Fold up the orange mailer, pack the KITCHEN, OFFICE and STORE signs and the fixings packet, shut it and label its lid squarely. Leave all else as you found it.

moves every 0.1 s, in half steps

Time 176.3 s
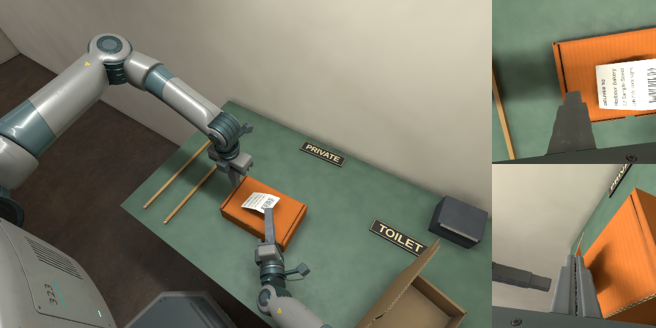C554 R499703349498514599520597487000e542641229 L473700372500600500583499445000e403601409

R505538494e493518507 L557526460e572522462
R507536493 L571540451501498501500
R510532492 L566550454
R505528494 L544558469
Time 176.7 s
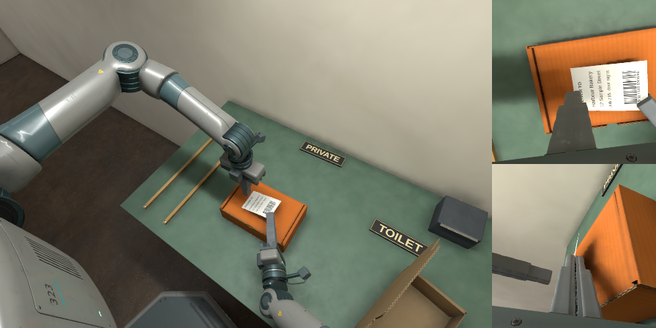C554 R501709348498514599520597487000e540644230 L483706365500600500584500445000e414605403

R503524497 L520562483500500500500
R499514499 L505556494
R497506500500500500512 L499544499
R497498500 L499528499
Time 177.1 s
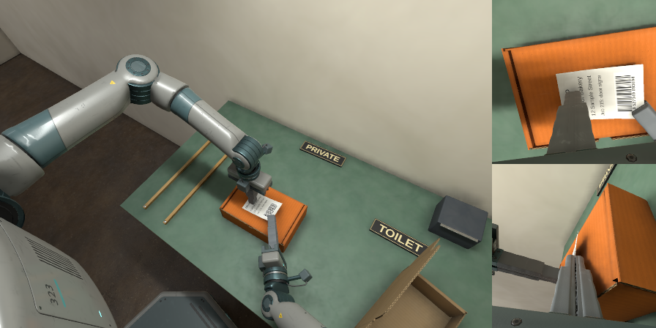C554 R501712347498514599520597487000e540646230 L486715363499600500584501445000e418612400

R497494497
R499496483
R498496466
R498494442e501498442 L497508500
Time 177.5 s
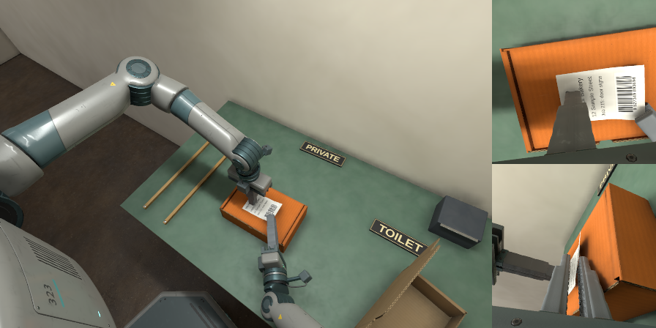C554 R501711346498513599520597487012e540646228 L486716363500600500584500446000e418612399

R499490426e500496422 L497506500
R498480412 L497496500
R495470410 L501484499500500500527
R492472431 L518468486
